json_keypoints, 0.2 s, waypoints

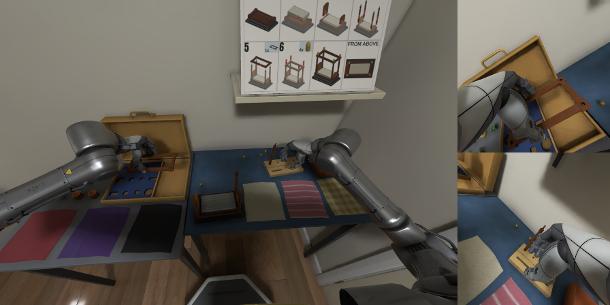R 558 -295 127, 3 10 -99, 93 36 6, 32, tips 15 27 134, 25 75 135, 6 75 135, -11 43 71. L 561 276 183, 0 -11 -99, -100 1 0, 82, tips 10 -1 133, 25 -98 136, 7 -99 135, -11 -99 131. Base. Head -4 45. Camera 135 -6 634, 70 -5 -71, -7 -100 0
{"right": {"points": [555.0, -307.3, 246.8, 534.2, -304.3, 125.8, 582.7, -285.8, 129.1], "thumb": [14.6, 26.6, 134.2], "index": [25.5, 74.8, 135.5], "middle": [6.4, 75.0, 135.0], "ring": [-10.6, 43.4, 71.1]}, "left": {"points": [560.6, 288.6, 302.7, 510.1, 276.0, 183.2, 611.8, 275.3, 183.6], "thumb": [10.5, -0.7, 133.4], "index": [25.0, -98.2, 135.7], "middle": [6.8, -99.1, 135.1], "ring": [-10.8, -99.0, 131.4]}, "base": [0.0, 0.0, 0.000], "head": [-0.069, 0.785]}

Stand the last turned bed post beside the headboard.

{"right": {"points": [578.6, -313.1, 238.5, 558.1, -310.2, 117.5, 607.3, -293.0, 120.8], "thumb": [15.0, 27.1, 134.2], "index": [25.4, 74.9, 135.5], "middle": [6.4, 74.2, 134.9], "ring": [-10.6, 43.2, 70.5]}, "left": {"points": [561.1, 288.5, 302.3, 517.7, 275.9, 183.0, 604.4, 276.0, 183.0], "thumb": [9.3, -12.0, 134.1], "index": [24.8, -91.8, 135.7], "middle": [7.1, -96.7, 134.6], "ring": [-11.3, -96.4, 131.1]}, "base": [-0.1, 0.0, 0.000]}
